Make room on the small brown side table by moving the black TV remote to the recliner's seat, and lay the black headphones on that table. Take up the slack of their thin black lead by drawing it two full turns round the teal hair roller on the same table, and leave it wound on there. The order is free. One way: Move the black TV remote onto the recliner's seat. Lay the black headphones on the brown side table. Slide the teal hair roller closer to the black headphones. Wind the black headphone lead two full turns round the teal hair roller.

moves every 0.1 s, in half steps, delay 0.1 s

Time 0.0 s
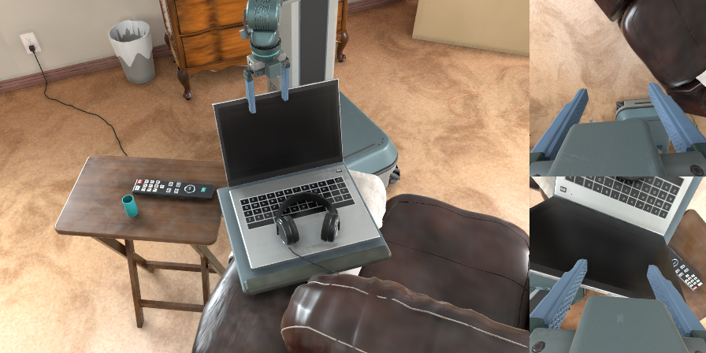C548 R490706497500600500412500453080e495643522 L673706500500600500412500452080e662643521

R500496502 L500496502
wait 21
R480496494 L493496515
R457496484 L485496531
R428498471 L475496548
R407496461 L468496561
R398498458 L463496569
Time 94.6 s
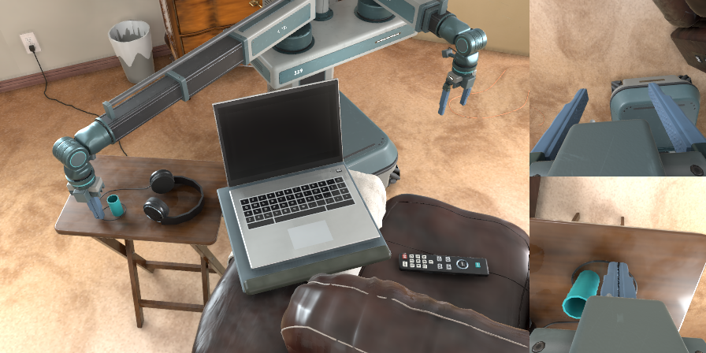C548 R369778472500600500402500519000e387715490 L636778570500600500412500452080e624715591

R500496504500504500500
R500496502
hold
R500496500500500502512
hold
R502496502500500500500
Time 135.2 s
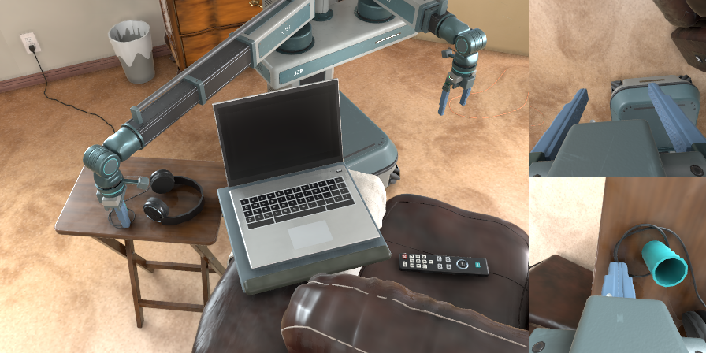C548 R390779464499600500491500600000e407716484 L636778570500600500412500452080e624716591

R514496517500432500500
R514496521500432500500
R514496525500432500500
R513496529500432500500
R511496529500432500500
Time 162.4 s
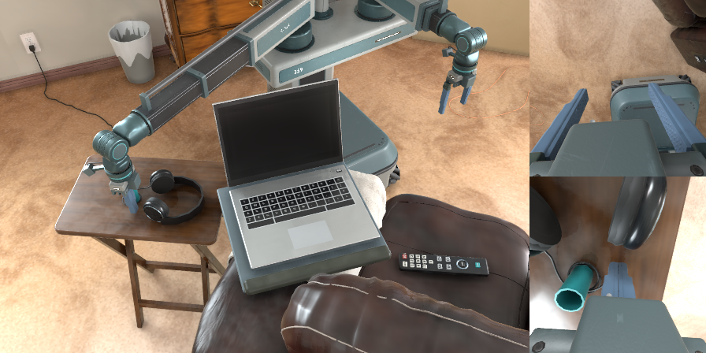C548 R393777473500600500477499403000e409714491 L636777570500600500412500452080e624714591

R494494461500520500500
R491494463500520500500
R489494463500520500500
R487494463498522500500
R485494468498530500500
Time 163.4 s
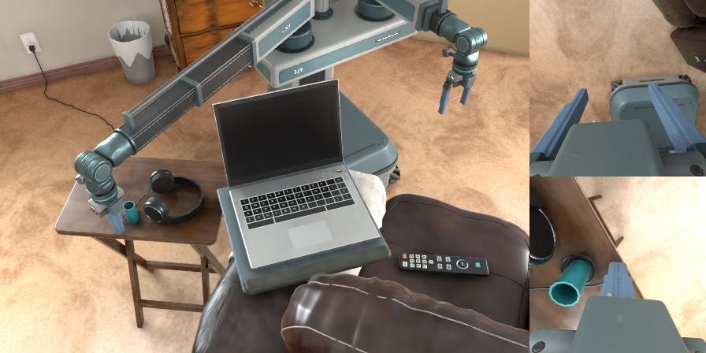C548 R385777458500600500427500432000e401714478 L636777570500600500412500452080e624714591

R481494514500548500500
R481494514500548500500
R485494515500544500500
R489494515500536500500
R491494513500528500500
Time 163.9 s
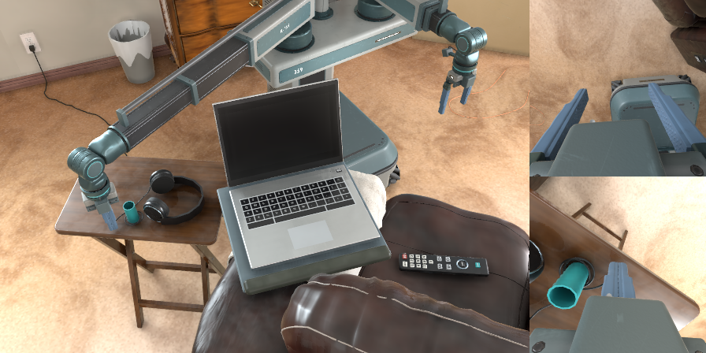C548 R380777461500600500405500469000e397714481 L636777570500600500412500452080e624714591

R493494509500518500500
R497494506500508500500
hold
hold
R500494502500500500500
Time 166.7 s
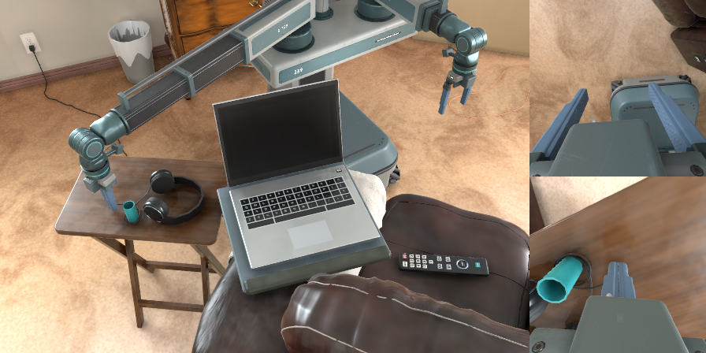C548 R377778478500600500419500559000e396715497 L636778570500600500412500452080e624715591

R500500502
L500502502
R502498500
hold
hold
hold
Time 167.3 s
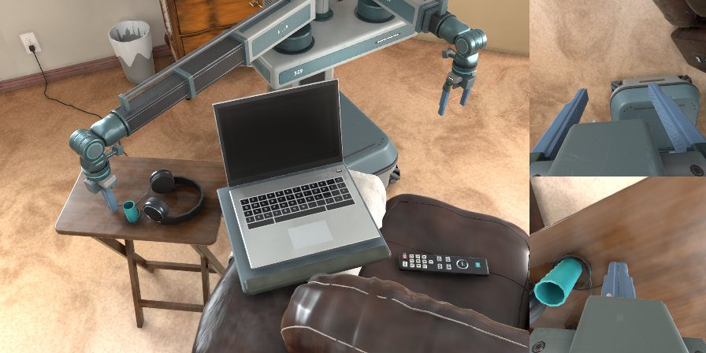C548 R377779478500600500419500559000e396716497 L636778570500600500412500452080e624716591

hold
R500498502
R500500502 L502502500
R500502502 L502504500
R502502502 L500504502
R502500502 L500502502
hold
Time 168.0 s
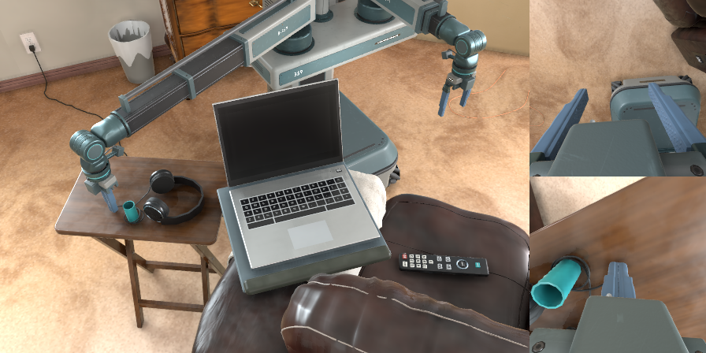C548 R377780478500600500419500559000e396717497 L636780570500600500412500452080e624717591

hold
hold
R500496500500500500521
hold
hold
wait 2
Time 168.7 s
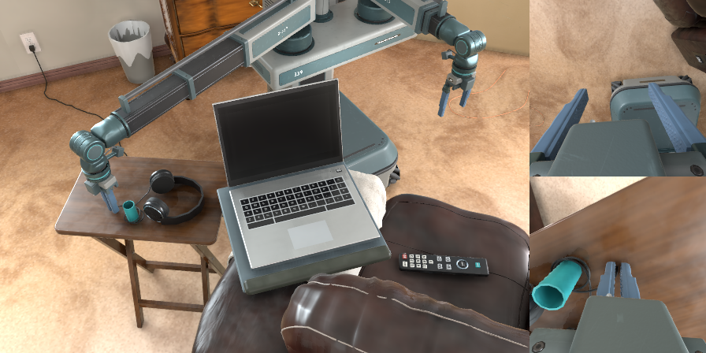C548 R377780478500600500419500559020e395717496 L636780570500600500412500452080e624717591

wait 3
R504496500
R506496499
R509496495
R509496491
R507496489
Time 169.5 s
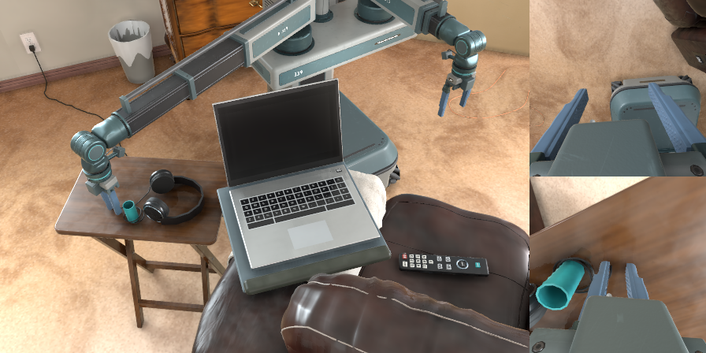C548 R379780477500600500419500559021e397717495 L636780570500600500412500452080e624717591

R503496486
R501496486
R499496486
R499496488
R499496488
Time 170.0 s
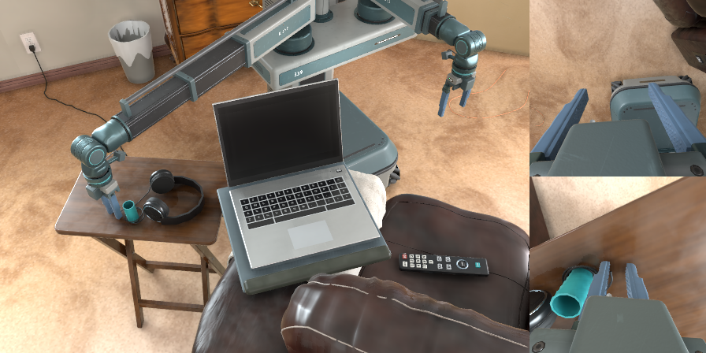C548 R379780473500600500419500559021e397717491 L636780570500600500412500452080e624717591

R499496486
R499496486
R501496488
R501496490
R501496492
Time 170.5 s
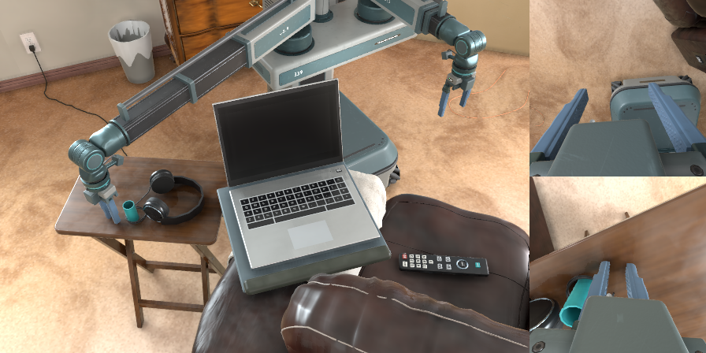C548 R379780469500600500419500559021e396717488 L636780570500600500412500452080e624717591

R500496496
R500496498
hold
hold
hold
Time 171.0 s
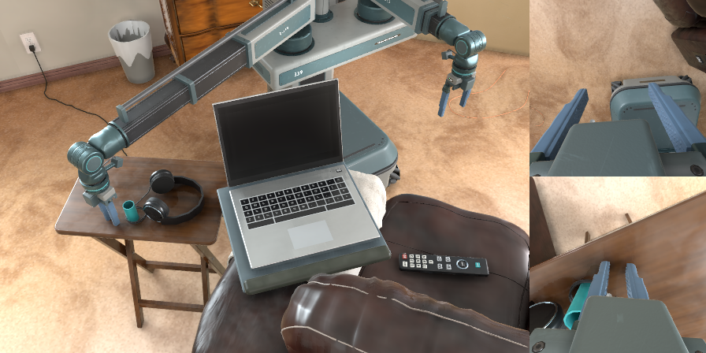C548 R378780468500600500419500559021e396717487 L636780570500600500412500452080e624717591

R502494502 L502496502
R502484502e502488500 L502488502e500488500
R500472502e500476500 L500474502e500476500
R500458502e500464500 L500460502e500464500
R500448502e500456500 L500450500e500456500
R502438502e502454500 L502440500e500454500
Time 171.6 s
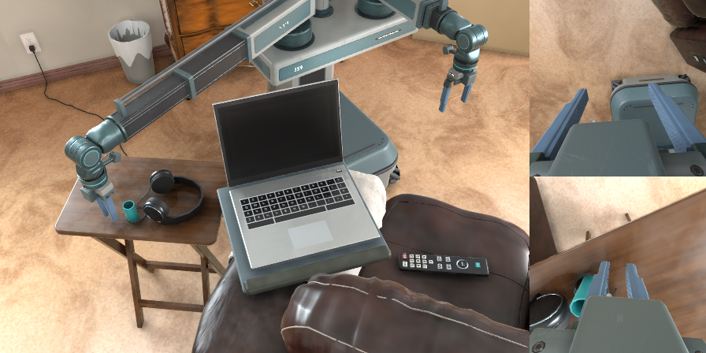C548 R378773468500600500419500559021e396710487 L636772570500600500412500452080e624710591

R502440500e502456500 L502442502e500456500
R502438500e500456498 L502440502e500456500
R500440502e500456500 L500442502e500456500
R500438502e500456500 L500440502e500456500
R500438502e500456500 L500440502e500456500
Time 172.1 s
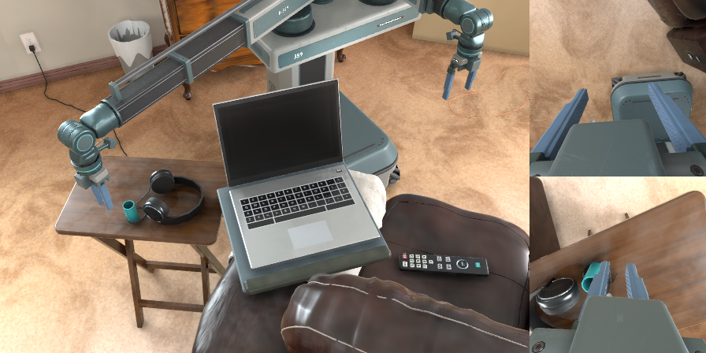C548 R378760468500600500419500559021e396697487 L636760570500600500412500452080e624697591

R502440502e502456500 L502442500e500456500
R502438502e502456500 L502440500e500456500
R502440502e500456498 L502442502e500456500
R500440500e500456498 L500442502e500456500
R500442500e500456498 L500444502e500456500
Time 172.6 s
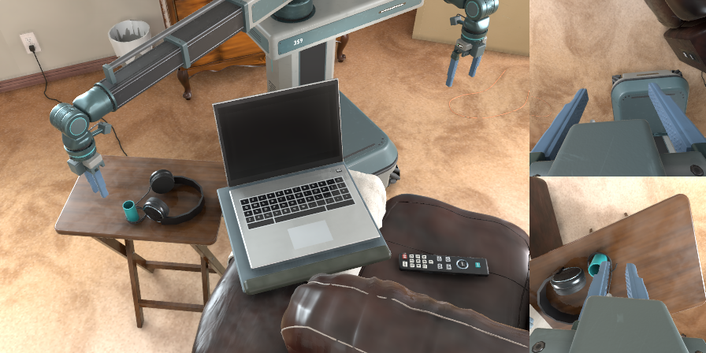C548 R378747468500600500419500559021e396685487 L636747570500600500412500452080e624685591

R502450502e500456500 L500452502e500456500
R502462502e502466500 L502464502e500466500
hold
hold
hold
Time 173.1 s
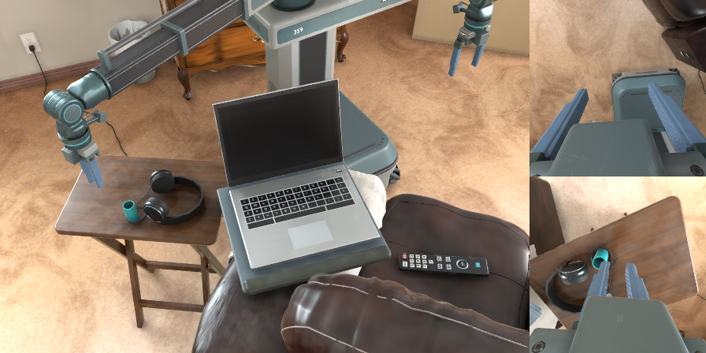C548 R378741468500600500419500559021e396678487 L636740570500600500412500452080e624678591

hold
R502494502500500500540
R502494502500500500540
R500494502500500500540
R500494502500500500540
R500496502500500500540
R502494502500500500540
R502494502500500500538
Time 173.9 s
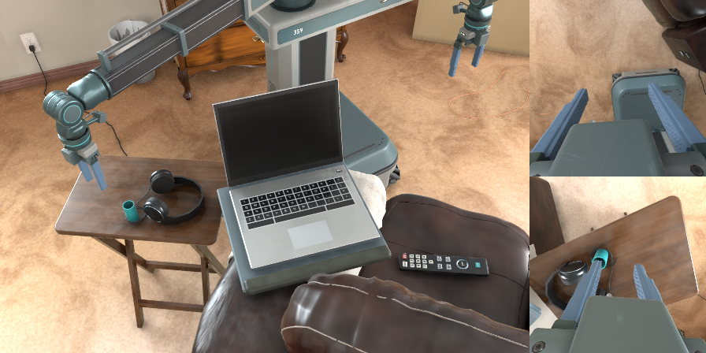C548 R378741468500600500419500559057e396678487 L636740570500600500412500452080e624678591

hold
hold
hold
hold
hold
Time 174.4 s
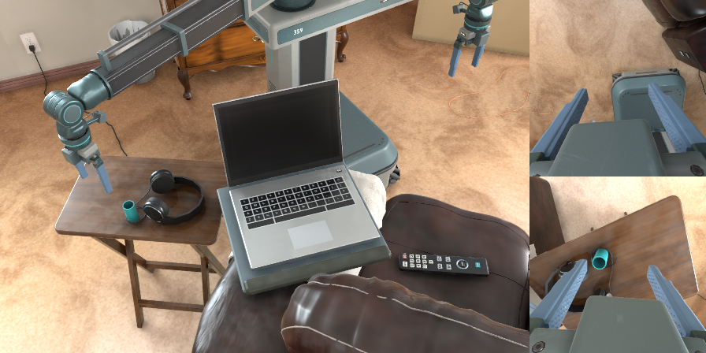C548 R379741468500600500419500559080e396678487 L636740570500600500412500452080e624678591

hold
hold
hold
hold
hold
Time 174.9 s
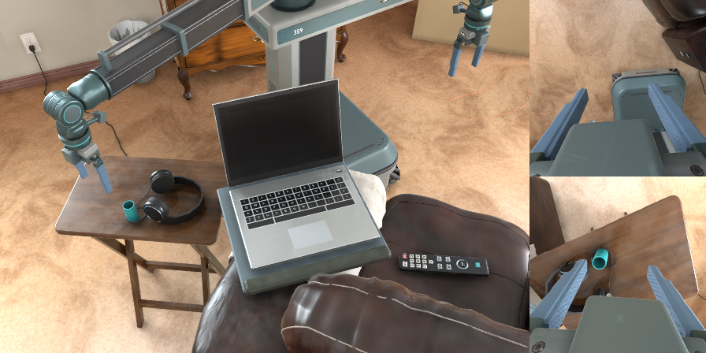C548 R378741468500600500419500559080e396678487 L636740570500600500412500452080e624678591

done
